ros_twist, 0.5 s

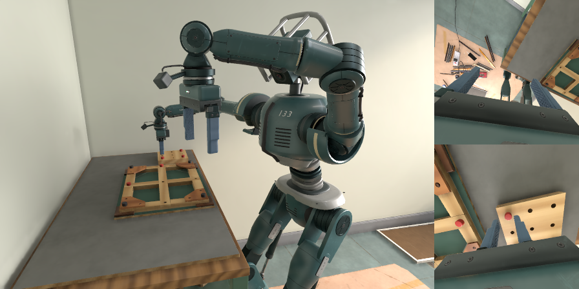R 354 -624 82, 0 0 -100, -26 -97 0, 32. L 511 234 366, 0 0 -100, 0 -100 0, 110. Base. Camera 752 777 529, -44 -85 -28, -88 47 -1

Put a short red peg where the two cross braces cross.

right_twist: {linear: {x: -0.004, y: -0.006, z: -0.002}, angular: {x: 0.00, y: 0.00, z: 0.00}}
right_gripper: {position: 0.032}
left_twist: {linear: {x: 0.000, y: 0.000, z: 0.000}, angular: {x: 0.00, y: 0.00, z: 0.00}}
left_gripper: {position: 0.110}
cmd_vel: {linear: {x: 0.000, y: 0.000}, angular: {z: 0.000}}
